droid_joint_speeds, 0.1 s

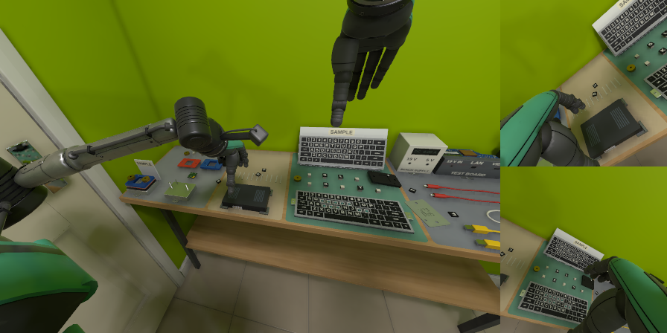R joints 127 16 -80 92 -100 98 -105, 495 51 338, 0 0 -100, 100 0 0, 96, tips 15 -12 123, 21 106 124, 4 106 125, -13 107 122, -28 104 102. L joints 80 78 -61 134 58 -84 66, 467 262 144, 1 1 -100, -98 -22 -1, 93, tips 15 7 124, 23 -101 126, 6 -101 125, -10 -40 66, -21 -39 60. Torso joints 190. Base. Camera 167 42 449, 69 41 -60, 45 -89 -9

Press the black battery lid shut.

[0.00, 0.00, 0.00, -0.01, 0.00, 0.00, 0.00, 0.00, 0.000, 0.000, 0.000, 0.000, 0.000, 0.000, 0.000, 0.000, 0.000, 0.000, 0.000, 0.000, 0.000, 0.000, 0.000, 0.06, -0.02, 0.07, -0.03, 0.09, -0.08, -0.04, 0.02, 0.000, 0.000, 0.000, 0.000, 0.000, 0.000, 0.000, 0.000, 0.000, 0.000, 0.000, 0.000, 0.000, 0.000, 0.000, 0.000, 0.000, 0.000, 0.00]
